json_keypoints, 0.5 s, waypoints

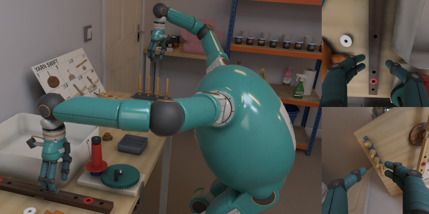R 419 -320 237, 1 1 -100, 41 91 1, 42, tips 0 -30 145, 12 29 147, -12 29 147. L 467 557 58, -1 1 -100, 0 -100 -1, 46, tips 0 32 145, 12 -31 146, -12 -31 146. Base. Camera 22 1222 617, 21 -90 -38, -97 -25 6
{"right": {"points": [418.3, -321.2, 357.1, 406.6, -348.5, 236.8, 432.0, -292.3, 237.4], "thumb": [0.0, -29.8, 145.2], "index": [11.5, 28.8, 146.8], "middle": [-11.5, 29.0, 146.6]}, "left": {"points": [467.9, 556.1, 177.8, 466.4, 524.7, 57.4, 466.7, 590.3, 58.2], "thumb": [0.0, 31.8, 145.5], "index": [11.5, -31.0, 146.3], "middle": [-11.5, -30.9, 146.2]}, "base": [0.0, 0.0, 0.000]}

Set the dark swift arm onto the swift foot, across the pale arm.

{"right": {"points": [418.5, -320.9, 357.0, 406.7, -348.4, 236.8, 432.3, -291.9, 237.3], "thumb": [0.0, -29.5, 145.1], "index": [11.5, 28.6, 146.7], "middle": [-11.5, 29.4, 146.6]}, "left": {"points": [468.0, 560.4, 138.4, 466.9, 528.8, 18.0, 466.6, 594.6, 18.7], "thumb": [0.0, 31.9, 145.5], "index": [11.5, -31.1, 146.2], "middle": [-11.5, -31.0, 146.2]}}
